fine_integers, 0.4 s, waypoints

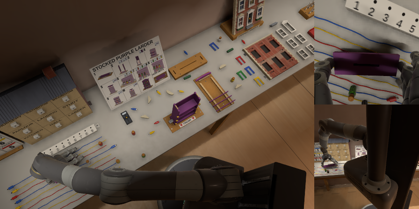R 792 129 48, 12 -7 -99, -40 -92 2, 147, tips 0 -87 176, 30 105 172, 0 84 179, -30 99 174. Base. Camera 277 131 1300, 12 -37 -92, -95 -31 0
79215,12896,4793,30269,-6236,2044,14675,0,-8655,17581,3034,10466,17177,0,8350,17855,-3034,9864,17448,0,0,0

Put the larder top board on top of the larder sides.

78687,11559,5391,30262,-6245,2033,13192,0,-7561,17891,3034,9923,17499,0,6590,18251,-3034,9518,17632,-1,0,0
